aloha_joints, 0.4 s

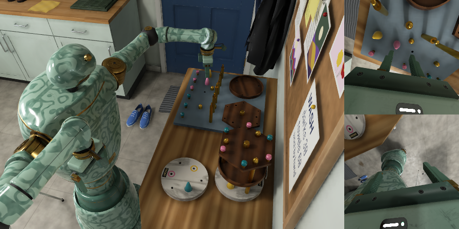R joints 138 56 -89 141 -89 115 -132, 273 -200 245, 0 0 -100, 0 -100 0, 110. L joints 80 92 -68 87 127 -112 54, 384 611 109, 3 0 -100, 39 -92 2, 42. Torso joints 295. Base. Camera 744 -541 1016, -32 63 -71, 91 41 -5
[1.401, 1.610, -1.182, 1.510, 2.224, -1.953, 0.938, 0.38, 2.401, 0.980, -1.561, 2.458, -1.553, 2.000, -2.301, 1.00, 0.295, 0.000, 0.000, 0.000]

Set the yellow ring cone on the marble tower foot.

[1.366, 1.535, -1.174, 1.147, 2.183, -1.948, 0.726, 0.38, 2.401, 0.980, -1.561, 2.459, -1.553, 2.001, -2.302, 1.00, 0.295, 0.000, 0.000, 0.000]
